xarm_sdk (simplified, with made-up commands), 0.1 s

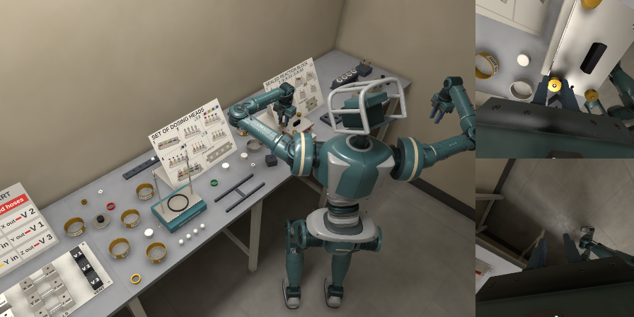R 455 -504 1022, 0 0 -100, -98 -20 0, 33. L 431 259 967, 1 -2 -100, -58 -81 1, 23. Base. Camera -971 407 2094, 71 5 -71, 7 -100 0
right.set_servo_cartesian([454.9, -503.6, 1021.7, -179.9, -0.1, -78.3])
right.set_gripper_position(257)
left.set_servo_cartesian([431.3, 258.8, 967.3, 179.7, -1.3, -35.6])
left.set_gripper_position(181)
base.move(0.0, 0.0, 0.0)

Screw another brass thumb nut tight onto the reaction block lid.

right.set_servo_cartesian([455.0, -503.6, 1021.6, -179.8, -0.2, -78.4])
left.set_gripper_position(297)
base.move(0.1, -0.1, 0.0)
